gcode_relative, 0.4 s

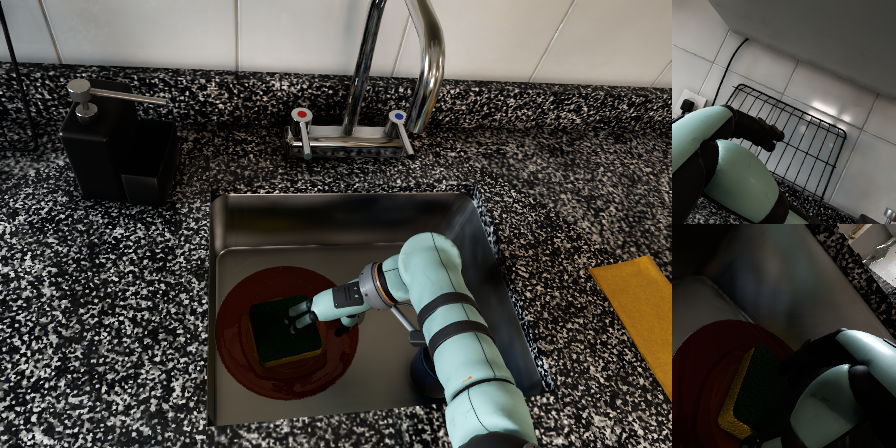R 500 -320 61, 1 17 -99, 3 99 17, 57, tips 13 5 104, 18 74 105, 3 74 105. L 444 172 379, 70 -70 -13, -69 -64 -34, 81, tips 13 10 103, 18 -89 104, 3 -89 105. Camera 201 -205 737, 58 -20 -79, -13 -98 15

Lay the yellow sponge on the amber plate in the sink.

T1 G91 G1 X-7.2 Y-1.3 Z55.8 A-0.2 B-0.5 C0.0 S55.9
T1 M100 (middle) 0.0 -1.1 -0.2
T2 G91 G1 X0.1 Y-0.4 Z0.0
